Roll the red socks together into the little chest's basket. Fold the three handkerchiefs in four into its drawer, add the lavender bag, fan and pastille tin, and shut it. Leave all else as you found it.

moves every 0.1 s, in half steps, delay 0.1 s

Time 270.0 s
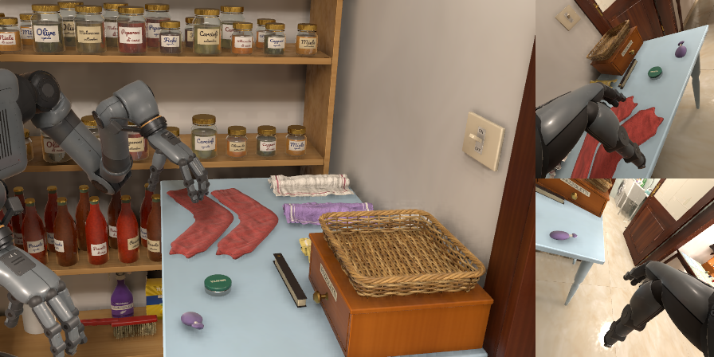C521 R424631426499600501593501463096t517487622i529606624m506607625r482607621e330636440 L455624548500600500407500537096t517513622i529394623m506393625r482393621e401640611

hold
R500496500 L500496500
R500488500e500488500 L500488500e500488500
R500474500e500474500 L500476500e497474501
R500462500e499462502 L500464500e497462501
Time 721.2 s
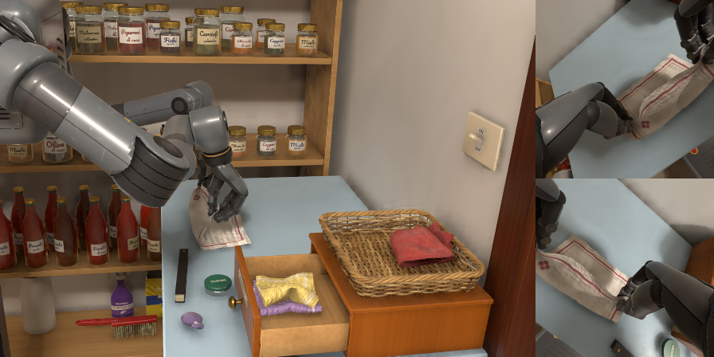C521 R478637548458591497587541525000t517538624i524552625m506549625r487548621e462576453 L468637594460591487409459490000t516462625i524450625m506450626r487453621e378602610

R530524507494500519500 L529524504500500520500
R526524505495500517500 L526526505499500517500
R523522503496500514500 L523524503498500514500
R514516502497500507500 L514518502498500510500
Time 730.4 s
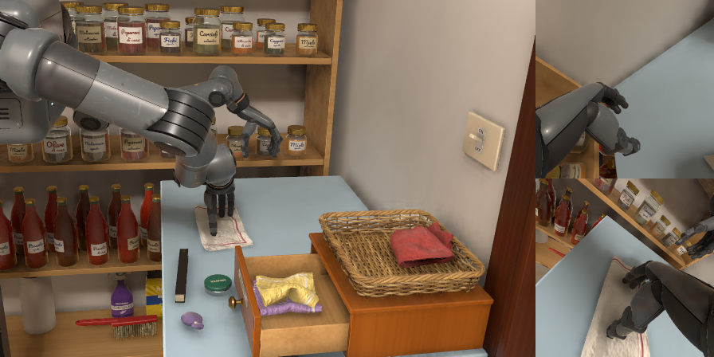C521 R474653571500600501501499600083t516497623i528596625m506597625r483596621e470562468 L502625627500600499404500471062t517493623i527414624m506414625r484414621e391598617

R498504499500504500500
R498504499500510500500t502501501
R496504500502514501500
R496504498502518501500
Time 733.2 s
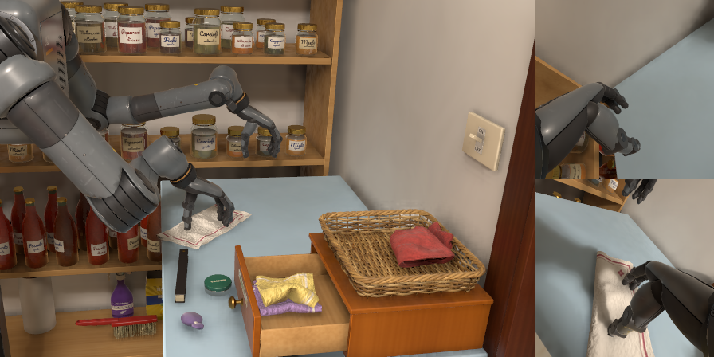C521 R468652570501600501588498547076t516499624i528591625m506593625r484587621e446595468 L502625627500600499404500471062t517493623i527414624m506414625r484414621e391598617

R495504496500526500500
R495504496501526498500e486510516
R495504496501526498500
R495504496500526500500
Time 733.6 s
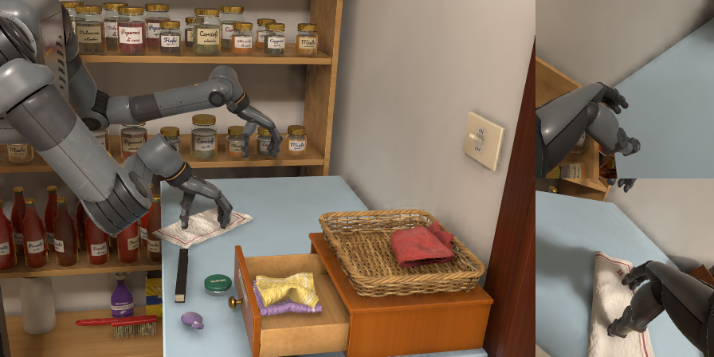C521 R468652570501600501595499530077t516499624i528591625m506593625r484587621e442598471 L502625627500600499404500471062t517493623i527414624m506414625r484414621e391598617

R495504496500526500500
R493504497501524498500
R495504496499524497500
R495504496498524499500
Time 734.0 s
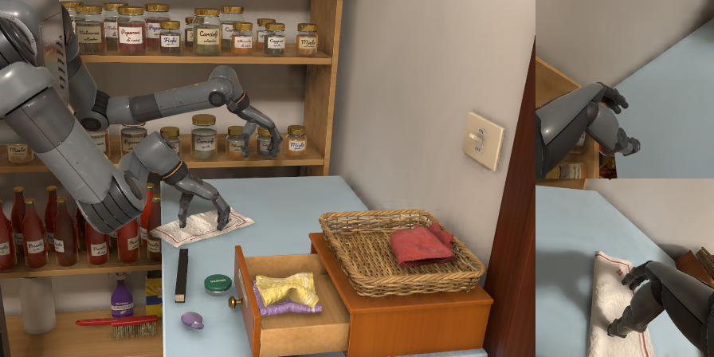C521 R467652569501600501599499512077t516499624i528591625m506593625r484587621e439600475 L502625627500600499404500471062t517493623i527414624m506414625r484414621e391598617

R495504496500524500500
R495504496501522498500
R496504494501522498500
R496504494500520500500
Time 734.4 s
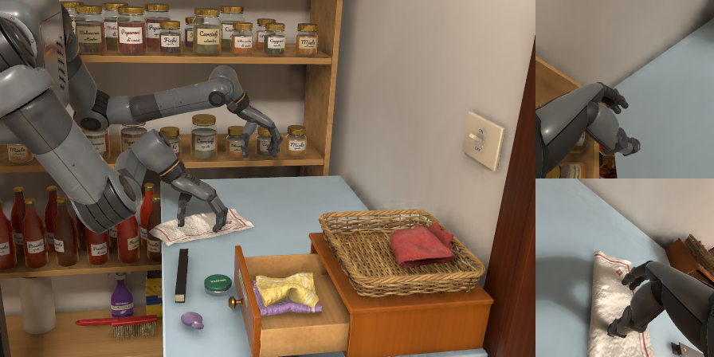C521 R466652568501600500600499496077t516499624i528591625m506593625r484587621e435601479 L502625627500600499404500471062t517493623i527414624m506414625r484414621e391598617

R495504496498520499500e491500516
R495504496498520499500
R497504497501518498500
R497504497501514498500
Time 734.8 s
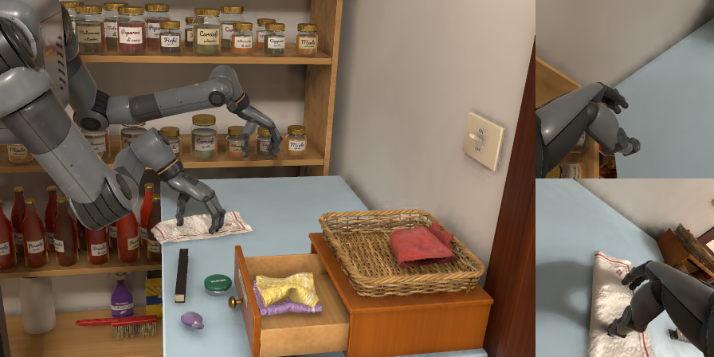C521 R465652568501600500599499483076t516499624i528591625m506593625r484587621e433601482 L502625627500600500404500471062t517493623i527414624m506414625r484414621e391598617

R498504495498510499500e499498508
R499504497498508499500
Re507496503
hold
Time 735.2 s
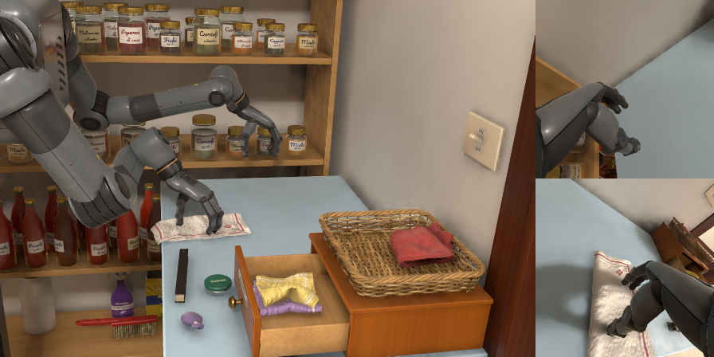C521 R464652567501600500596499474076t516499624i528591625m506593625r484587621e432601484 L502625627500600499404500471062t517493623i527414624m506414625r484414621e391598617

R501504498
hold
hold
R495504498
R491504496
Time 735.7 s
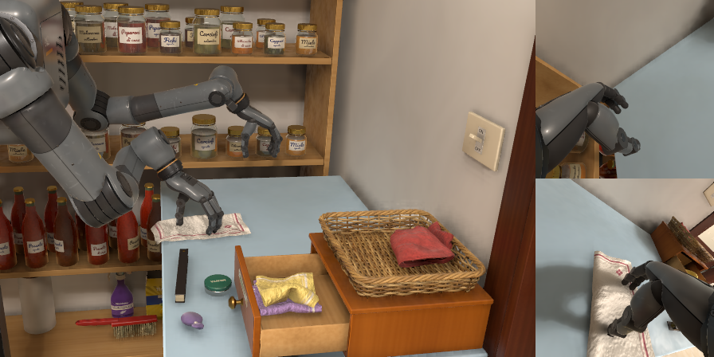C521 R464652567501600500596499473077t516499624i528591625m506593625r484587621e433601484 L502625627500600499404500471062t517493623i527414624m506414625r484414621e391598617

R488504497
R488502497i500501500
R492494499m500501500r500502500
R496484498i500502500r500504500
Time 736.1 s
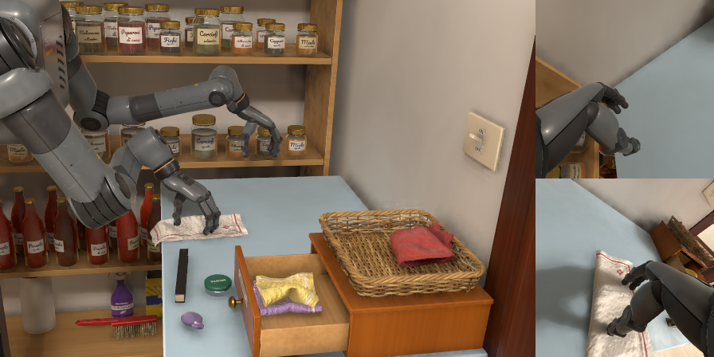C521 R462652567501600500596499473076t517500624i528592625m506593625r484587621e432602483 L502625627500600499404500471062t517493623i527414624m506414625r484414621e391598617

R496478498r499506500
R495478498t500501500i500499500m500499500r500503500
R486488496501498498500i500499500m500499500
R476496496499494497500t500505500i500497500m500498500r500498500
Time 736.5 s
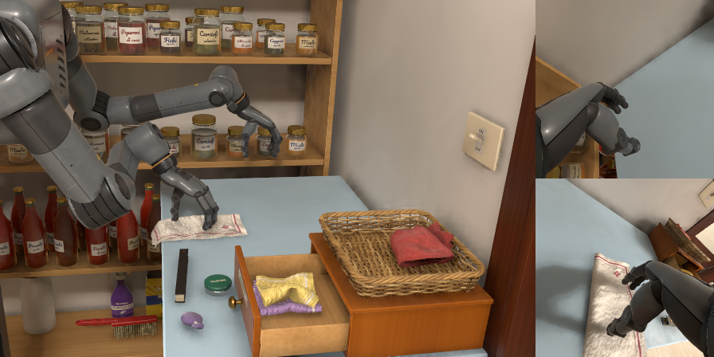C521 R461648566502600499596498473077t517500624i528593625m506593625r483592621e432602483 L502625627500600499404500471062t517493623i527414624m506414625r484414621e391598617

R461502494498490495500t500502500m500497500
R450504493499488493500t500502500i500496500m500496500r500496500
R443504490499486493500t500502500e495506482
R441504489500482491500i500496500m500496500r500496500
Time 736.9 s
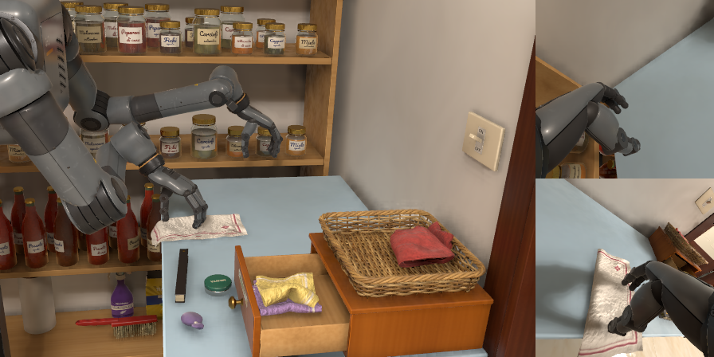C521 R454648565505600499598495479071t517503624i527590625m506590625r484590621e430603480 L502625627500600499404500471062t517493623i527414624m506414625r484414621e391598617

R443506490498480490500
R449506492498480490500t500502500i500496500m500496500r500496500
R463506494499480488500
R476506496499480488500t500502500
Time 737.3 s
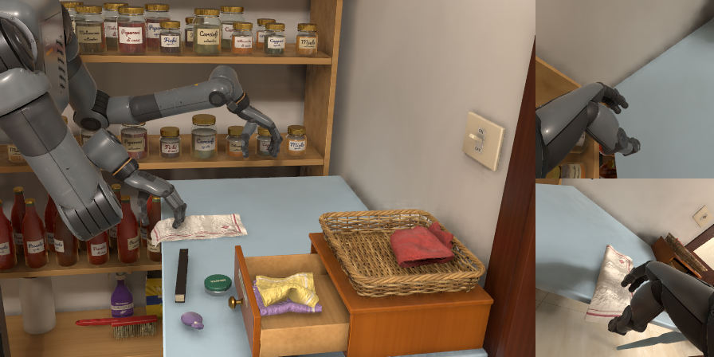C521 R443649563512599499599488491065t517505624i527586625m506587625r484587621e429604477 L502625627500600499404500471062t517493623i527414624m506414625r484414621e391598617

R486508496501484483500t500502500m500499500
R493512497504486476500t499503500i500499500m500499500
R498516495504486471500e514492498
R498516495504486467500t500503500m500499500r500499500e503498497
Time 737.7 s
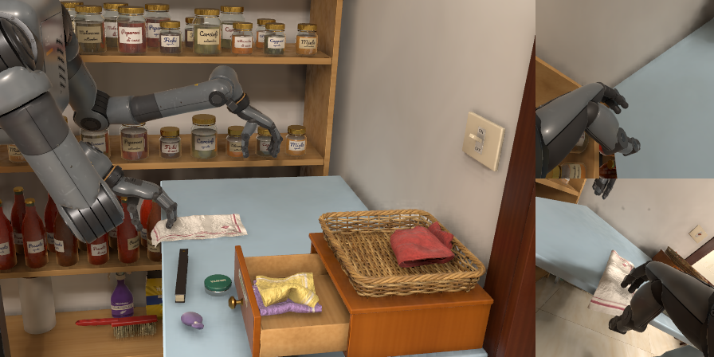C521 R439651562526596503596474506061t517507624i527584625m506584625r484584621e431604474 L502625627500600499404500471062t517493623i527414624m506414625r484414621e391598617

R498518495505486465500t500500499i500499500e483510490
R496520494507486466500t500504500i500497500m500498500e471516483
R495520491506486468500t500501500i500499500m500499500e471514483
R497520492504486471500t500504500i500498500m500498500r500499500e475510487
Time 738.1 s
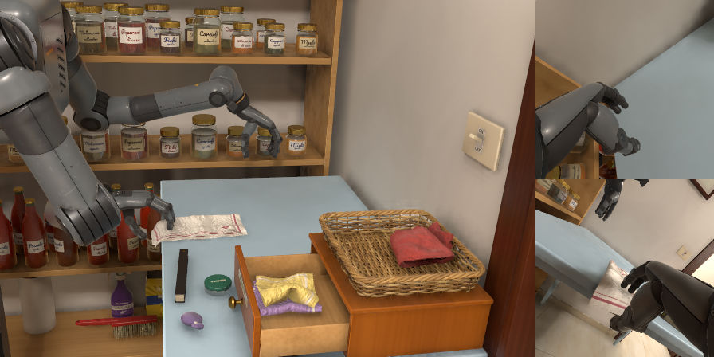C521 R439654562549586510585450514057t517509624i527583625m506583625r484584621e428605473 L502625627500600499404500471062t517493623i527414624m506414625r484414621e391598617

R498516495503488477500t500500499i500501500m500500499e478508490
R501514498502492481500m500501500e479508493
R506510501501496487500t500499500m500501500e488506497
R513506501503498493500
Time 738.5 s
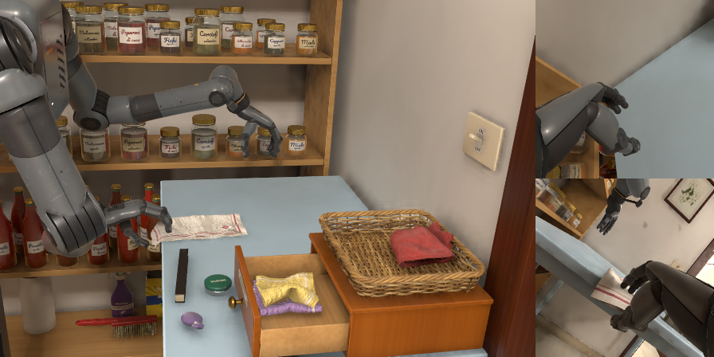C521 R439657561563576516573434519054t517511623i527582625m506582624r484583621e423607470 L502625627500600499404500471062t517493623i527414624m506414625r484414621e391598617

R522504505502500496500
R527504508501500498500
R520500504
R508498501
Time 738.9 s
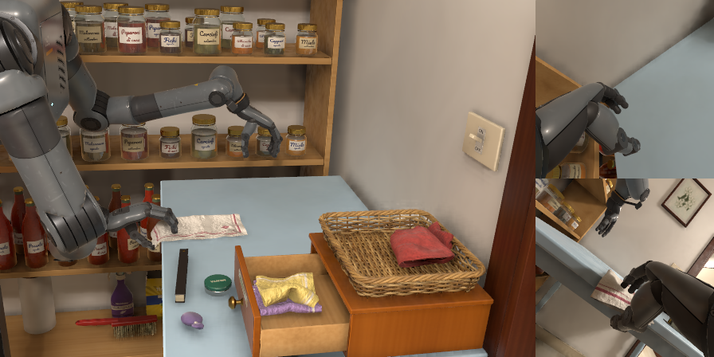C521 R443658562566573518570431519055t517511624i527582625m506583625r484583621e424607471 L502625627500600499404500471062t517493623i527414624m506414625r484414621e391598617

hold
R500500500
Rm500499500
R506500501
R510500502501500498500t500502500i500498500m500498500r500498500
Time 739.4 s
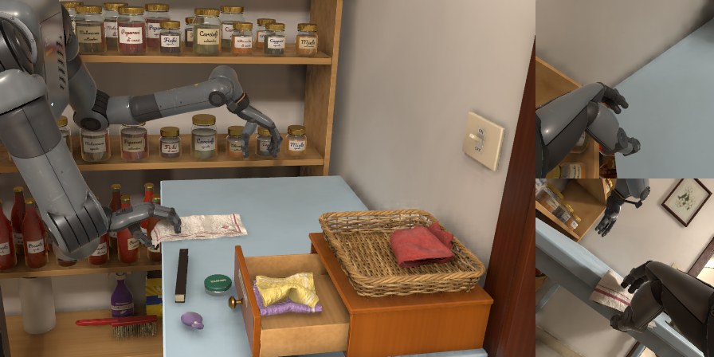C521 R445658562566573518570431519055t517511624i527582625m506583625r484583621e424607471 L502625627500600499404500471062t517493623i527414624m506414625r484414621e391598617

R505498502t500504500m500499500r501494500
R497494501499500502500t500502500m500498500r500498500
R492488499t500502500m500499500r500495500
R491486496499500502500t500505500i500497500m500498500r500496500
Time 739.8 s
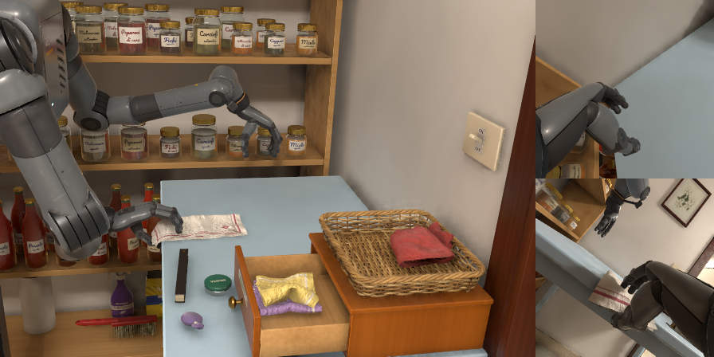C521 R446658563566573518570431518051t517513624i527581625m506581625r485579621e425607471 L502625627500600499404500471062t517493623i527414624m506414625r484414621e391598617

R493486497499500502500t501510499i500494499m500497499
R495488498498500504500t500501500i500498500m500498500
R496490498t500502500i500496500m500495500
R496490498499500502500i500499500m500500501r500497500
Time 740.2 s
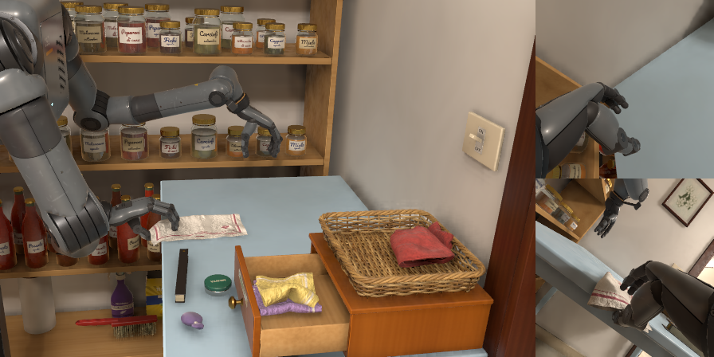C521 R444655562565574517572433519041t517520623i526576624m506579624r485575621e425607470 L502625627500600499404500471062t517493623i527414624m506414625r484414621e391598617

R497490501501500503500t500505500i500497500m500499500
R498492499498500504500t500503500i500496500m500496500r500495500
R500492500498500504500t500504500i500495500m500495500
R500492500498500504500t500504500i500495500m500495500r500496500
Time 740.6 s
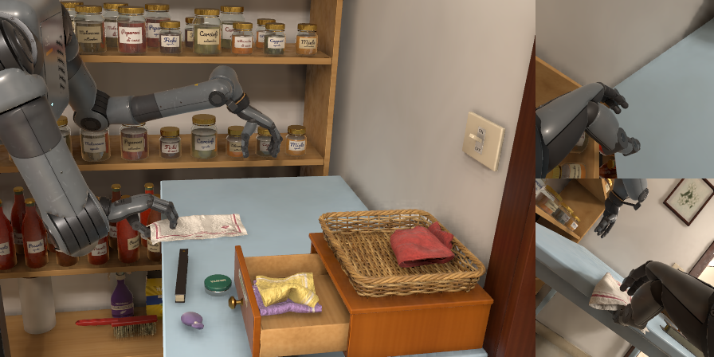C521 R443653562563576517573435520037t517521624i526574625m506576625r485572621e426607469 L502625627500600499404500471062t517493623i527414624m506414625r484414621e391598617

R500494500498502504500i500495500m500495500
R500494500500500504500t500504500i500495500m500495500r500496500
R500494500500500504500t500504500m500495500
R501494498498500505500t500504500i500495500m500495500r500495500
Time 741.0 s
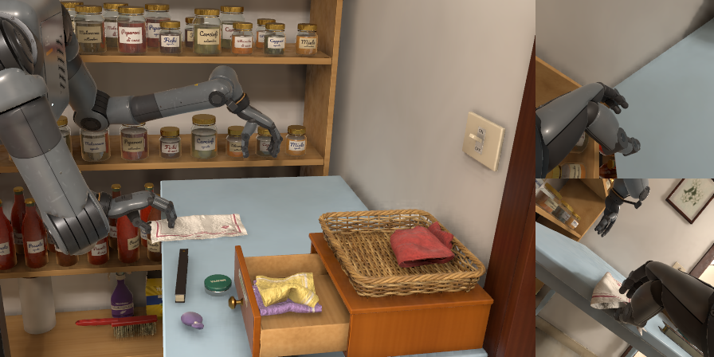C521 R443652562561578516575437520027t517525624i525568625m506570625r486568621e426607468 L502625627500600499404500471062t517493623i527414624m506414625r484414621e391598617

R500492500498500505500t500504500m500495500
R502494501498500504500t500501500i500499500m500499500r500495500
R502496501500500504500t500506498i500497499m500498499r500495500
Rt500504500i500495500m500495500
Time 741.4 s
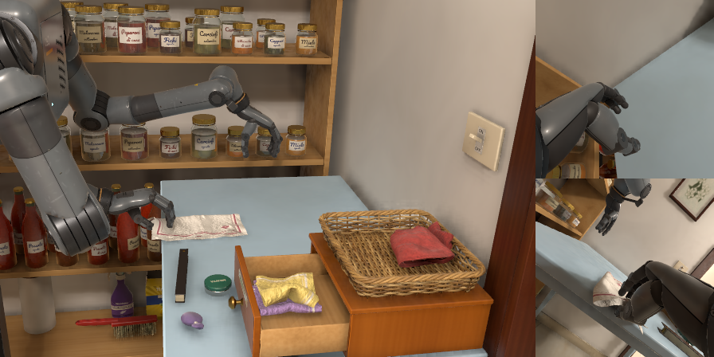C521 R443650562558580515577440521018t517529624i525563625m506564625r486563621e426606467 L502625627500600499404500471062t517493623i527414624m506414625r484414621e391598617

R500500500499500502500i500496500m500495500
R498500499499500502500t500501501i500497501r500497500
R496500500499500502500t500503500i500497500m500496500
R496502498499500502500t500504500i500495500m500495500r500495500e503498503
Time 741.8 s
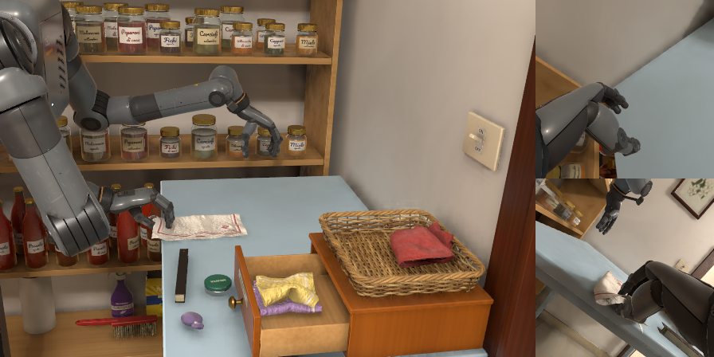C521 R443650562556581515579442521010t517533624i525559625m506560624r486559621e426606467 L502625627500600499404500471062t517493623i527414624m506414625r484414621e391598617

R498502499t500505500i499494500m500495500r501494500
Rt500504500i499495500m500495500r501494500
Rt500505500i499494500m500495500r501494499
Rt500505500i499494499m500495500r500495499
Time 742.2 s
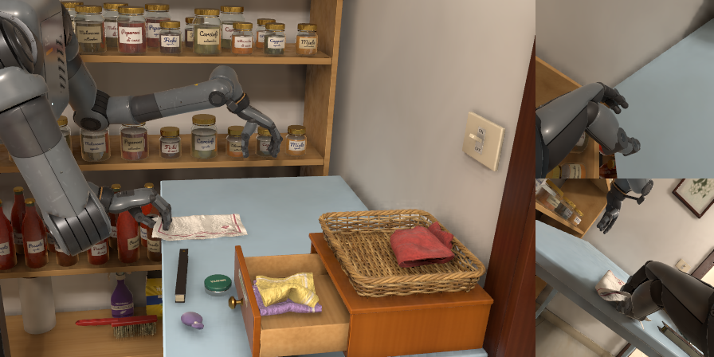C521 R443650562556582515579442521000t517537624i524554625m506554625r487552622e427606467 L502625627500600499404500471062t517493623i527414624m506414625r484414621e391598617

Rt500505500m500495500
Rt500506499m500495499
Rt500508498i500494498m500497499
Rt501513496i499492497m500496498
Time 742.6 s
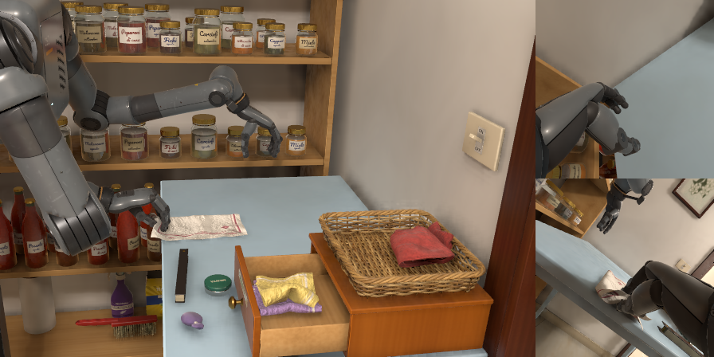C521 R443650562556582515579442521000t517537625i524552625m506551626r487548621e427606467 L502625627500600499404500471062t517493623i527414624m506414625r484414621e391598617

R500498500499500502500t501516494i499490496m500495497
R502492501498500505500t501516495
R504484502498500510500
R508478501497500516500
R512472503496500520500
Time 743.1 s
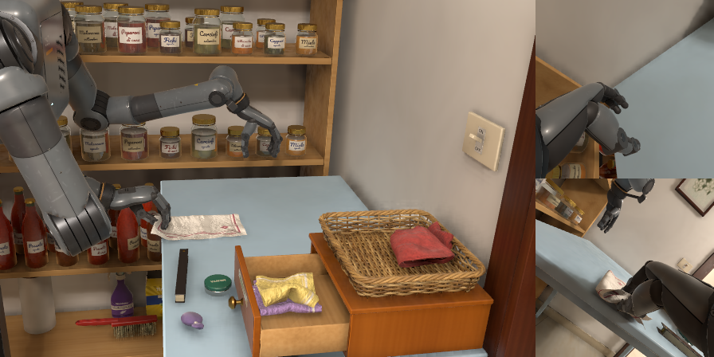C521 R443649562552584514581446522000t516539624i524552625m506551626r487548621e427606466 L502625627500600499404500471062t517493623i527414624m506414625r484414621e391598617

R514470504493502521500
R515468505492502523500
R520468504493502525500
R524468504493500525500e514494502
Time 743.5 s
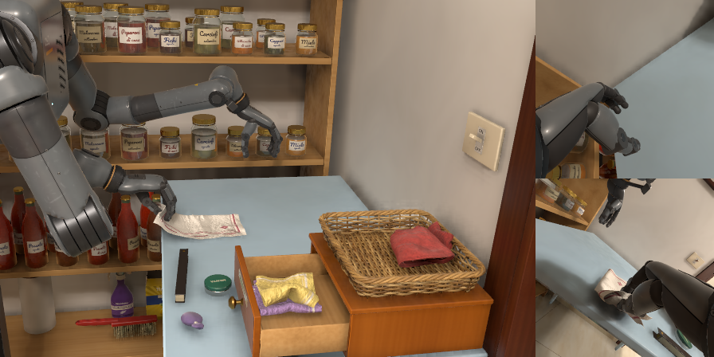C521 R446643562538592510589461523000t516539625i524552625m506551626r487548621e428605465 L502625627500600499404500471062t517493623i527414624m506414625r484414621e391598617

R528470506492500527500e516494507
R533472508491502529500e511494514
R535476511493502530500
R536482512493500530500t502514495
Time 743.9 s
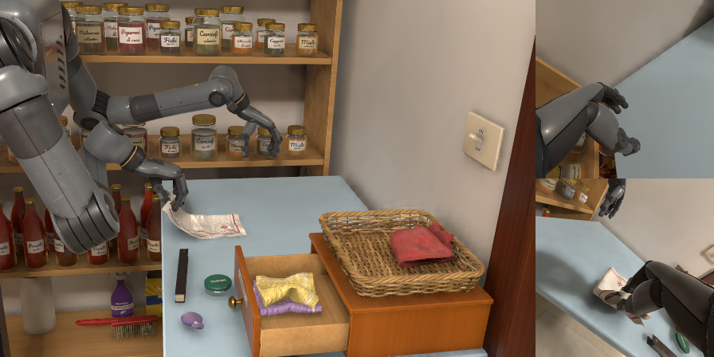C521 R451637563518598504595482524000t516539624i524552625m506551626r487548621e431604466 L502625627500600499404500471062t517493623i527414624m506414625r484414621e391598617

R539486511493500530500
R542488510491500529500
R543492511491500529500
R542496510493502530500
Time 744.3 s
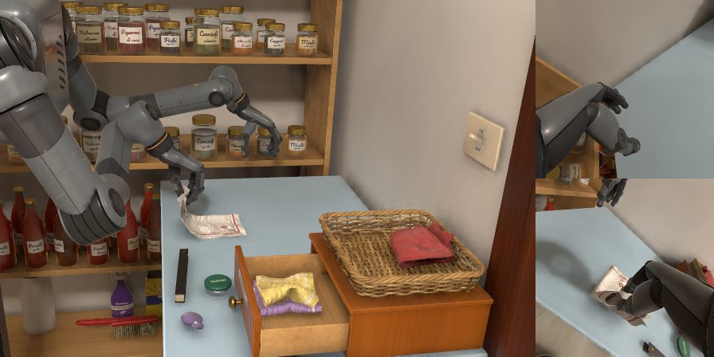C521 R459634566495600499597505525000t516539624i524552625m506551626r487548621e433603471 L502625627500600499404500471062t517493623i527414624m506414625r484414621e391598617

R538502508493502530500e519486530
R538506508492500527500e533478528
R536510507492500527500e540470522
R535512509495502526500e543466521
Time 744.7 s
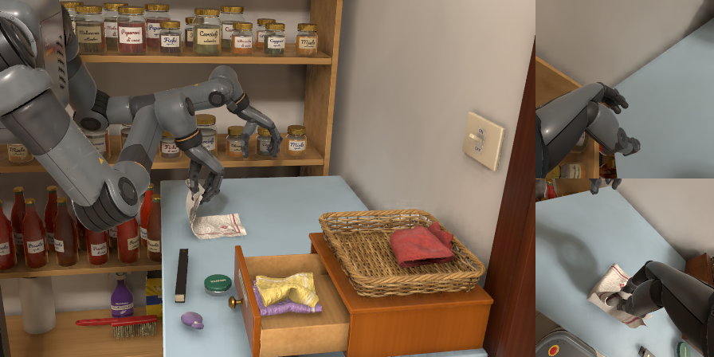C521 R466634567473596493593528524000t516539624i524552625m506551626r487548621e438600478 L502625627500600499404500471062t517493623i527414624m506414625r484414621e391598617

R533516508495502526500e542466519
R532518508494500524500e539466520
R532520508495500522500e534464522
R530524507495502522500e524470526
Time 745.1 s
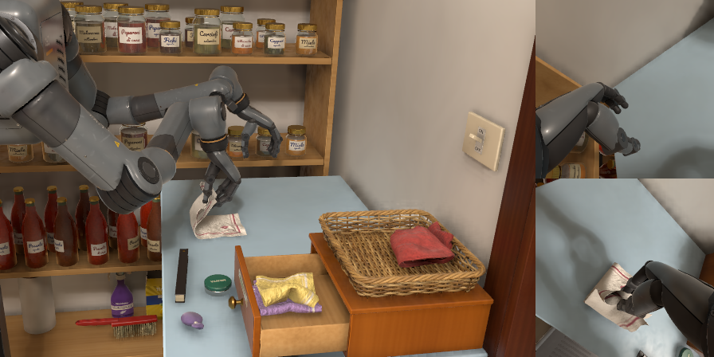C521 R473638569455588488586547522000t516539624i524552625m506551626r487548621e447592482 L502625627500600499404500471062t517493623i527414624m506414625r484414621e391598617

R528524506496502520500e512476532
R525524507496500518500e509478535
R523524503496500518500e512470532
R520526504497500516500e516466529
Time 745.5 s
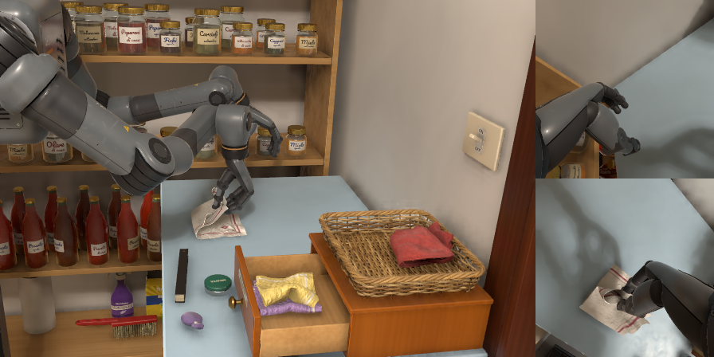C521 R478642571441580485577561519000t516539624i524552625m506551626r487548621e451586489 L502625627500600499404500471062t517493623i527414624m506414625r484414621e391598617

R520524504496500514500e513464534
R520522504497500512500e506468540
R520518504497502512500e500464548
R516512503497502512500e497464547
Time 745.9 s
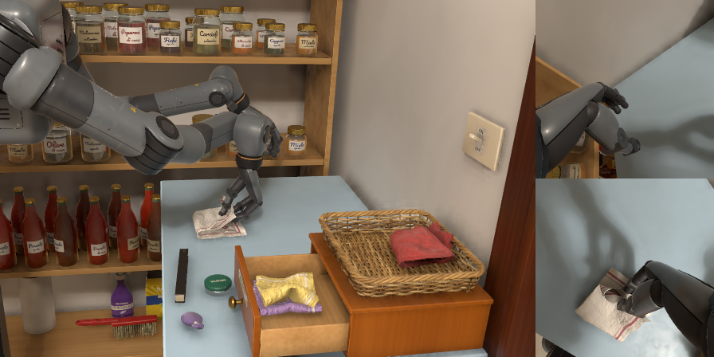C521 R482648572432572483569570518000t516539624i524552625m506551626r487548621e453579497 L502625627500600499404500471062t517493623i527414624m506414625r484414621e391598617

R513504501502500496500t502510497i499493498m500497498r500502501e507486503
R508500501504500480500t501505498i500498498m500500498r500504500e520510456
R505498498507500470500t501496499i501508500m500507499r499510500e521522437
R501498498508500467500t501501499i500502499m500502499r500505500
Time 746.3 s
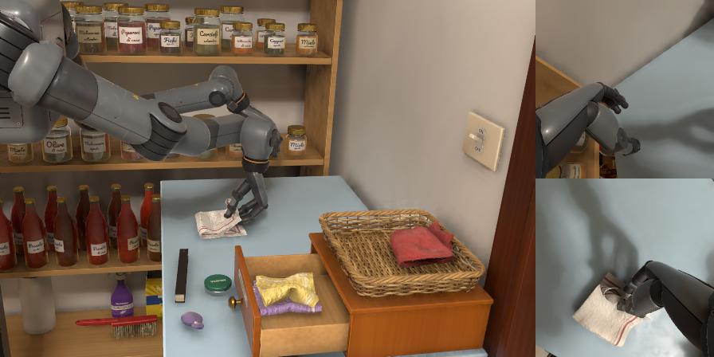C521 R485649572432571483569570517000t516539624i524552625m506552626r487548621e455575499 L502625628500600499404500471062t517493623i527414624m506414625r484414621e391598617

R500496500510500467500t501494500i501506499m500506499r499508500
R499498502509500469500t500497501i500502500m500503500r500504500
R502500501508500468500t500492500i501508500m500508500r499509500
R502500501507500470500t500497500i500503500m500503500r500503500
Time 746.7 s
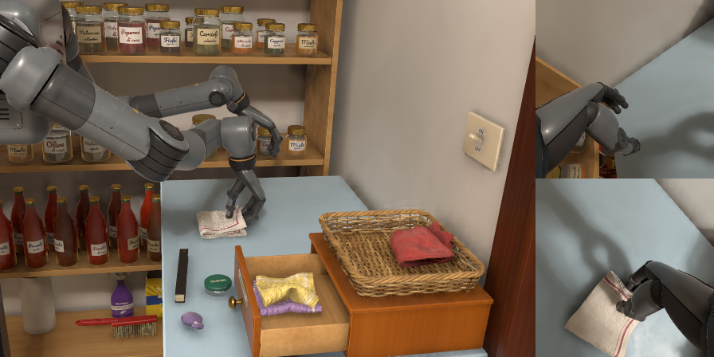C521 R486649572454588489585548521006t517536624i524558624m506558624r486558621e457580487 L502625627500600499404500471062t517493623i527414624m506414625r484414621e391598617

R503502499507500470500t500493500i501507500m500507500r499507500
R502502501507500470500t500498500i500502500m500502500r500501500
R502502501508500473500t500493500i501506500m500506500r499507500
R502502501507500475500t500498500i500502500m500502500r500502500
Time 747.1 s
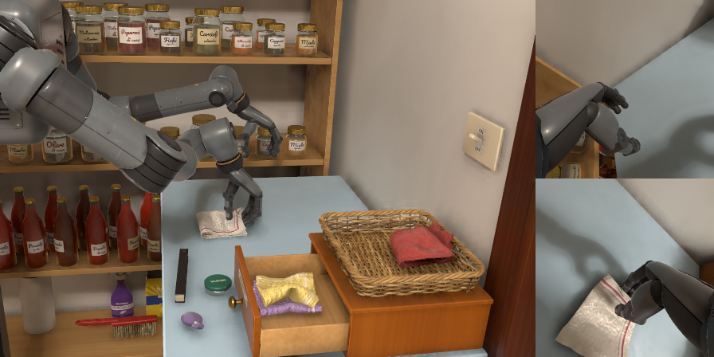C521 R487650573475597493594526523018t517530624i525564625m506564624r486564621e456583482 L502625627500600499404500471062t517493623i527414624m506414625r484414621e391598617

R503502499505500478500t500493500i501506500m500506500r499507500e500502489
R500502500505500485500
hold
R500502500r500501500
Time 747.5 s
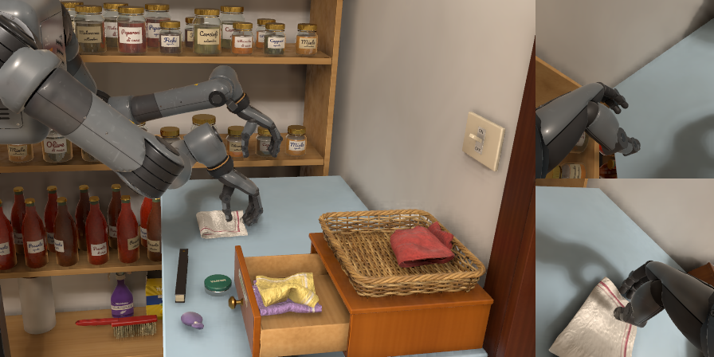C521 R488650573491600498597509524029t517524624i526569625m506570624r485570621e456584479 L502625627500600499404500471062t517493623i527414624m506414625r484414621e391598617

hold
hold
R503484499t500499500i500501500m500501500r500501500
R504470500t500498500i500502500m500502500r500502500
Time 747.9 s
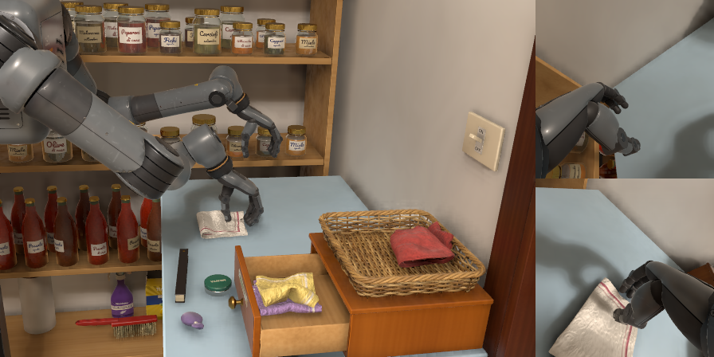C521 R488650573491600498597509524032t517523624i526571625m506571624r485571621e456584479 L502625627500600499404500471062t517493623i527414624m506414625r484414621e391598617

R504466500i500502500m500502500
R502472501t500497500i500502500m500503500r500502500
R484482497t500497500i500503500m500503500r500502500
R464492493r500502500
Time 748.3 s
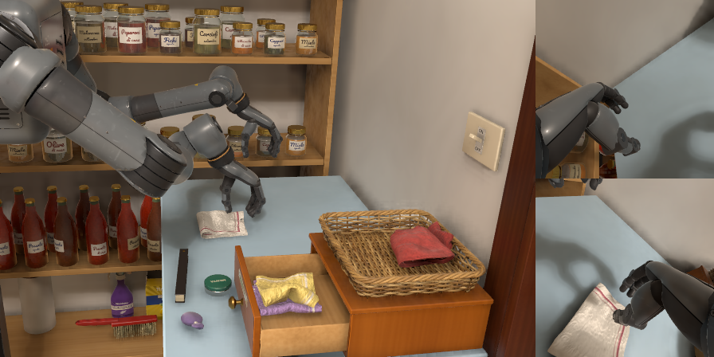C521 R489644573491600498597509524036t517520624i526573625m506574624r485574621e457583478 L502625627500600499404500471062t517493623i527414624m506414625r484414621e391598617

R441498485500502500500t500497500i500503500m500503500r500503500e492512483
R427500483500504500500e490516483
R430500484t500496500i500503500m500503500r500504500
R442502487497502501500i500503500
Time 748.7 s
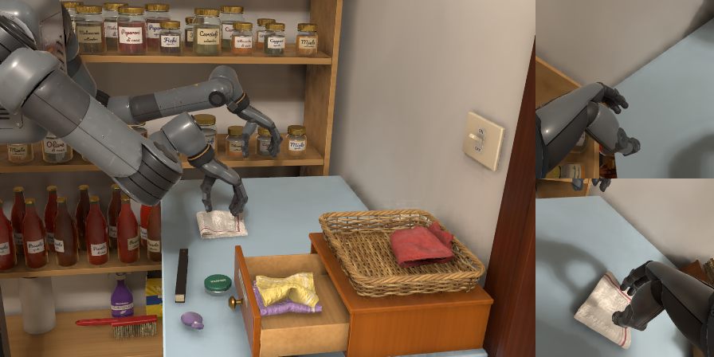C521 R476643570492600499597508522043t517517624i526576625m506577624r485577621e456585474 L502625627500600499404500471062t517493623i527414624m506414625r484414621e391598617

R465508491m500502500
R480518496
R488530497
R492534499
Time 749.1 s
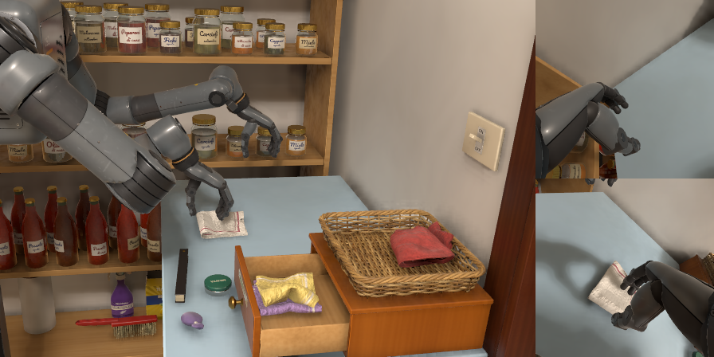C521 R469646568492600498597509521047t517515624i526579625m506579624r485579621e453588473 L502625627500600499404500471062t517493623i527414624m506414625r484414621e391598617

R494530499
R494524499
R496514498
R496504498
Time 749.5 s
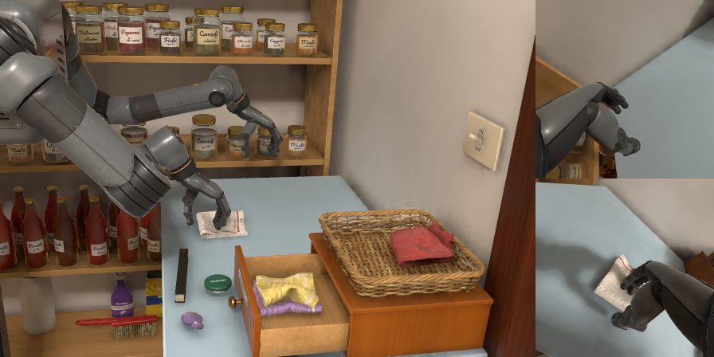C521 R467651568491600498597509521048t517515624i526579625m506579624r485579621e451590473 L502625627500600499404500471062t517493623i527414624m506414625r484414621e391598617

R493500497
R486502496e502498496
R476502496
R466502493501500498500
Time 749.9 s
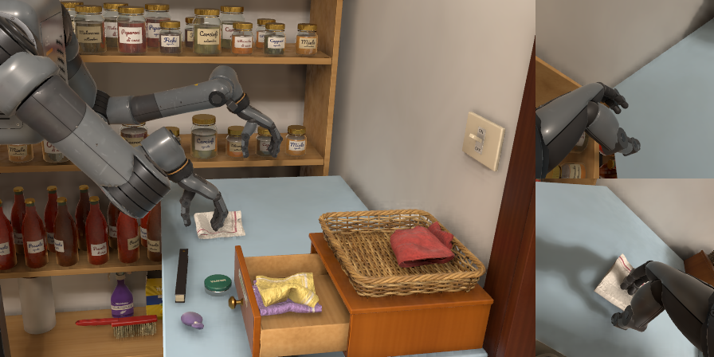C521 R465652568492600498597509521048t517515624i527579625m506579624r485579621e451591473 L502625627500600499404500471062t517493623i527414624m506414625r484414621e391598617

R460502491i500499500
R456502491
R454502490500502500500
R456504491501502498500 L500500500
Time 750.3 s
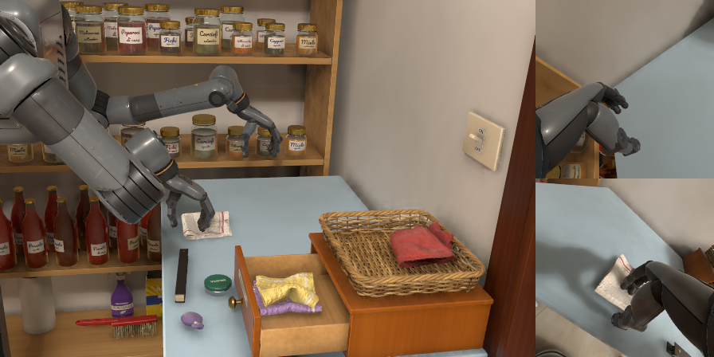C521 R457652566493600499597507521048t517515623i526579625m506579624r485579621e449593472 L502625627500600499404500471062t517493623i527414624m506414625r484414621e391598617

R459504493e491508500
R461504494500502496500m500499500e492506503
R468506494500502489500
R470508493504500482500
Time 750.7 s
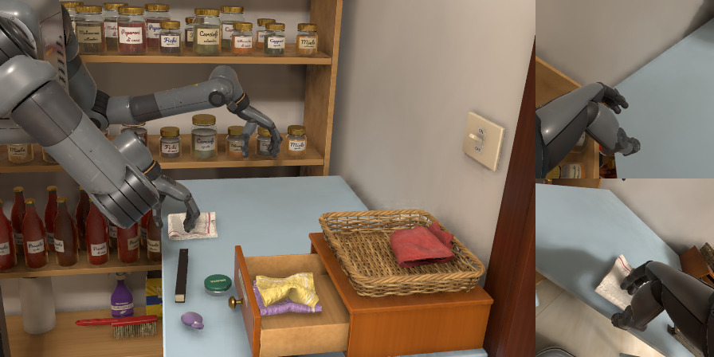C521 R449652565497600500598503519048t517515623i526579625m506579624r485579621e446595471 L502625627500600499404500471062t517493623i527414624m506414625r484414621e391598617

R472512494505500474500
R476514496505500469500
R484510497503498479500
Rm500499501
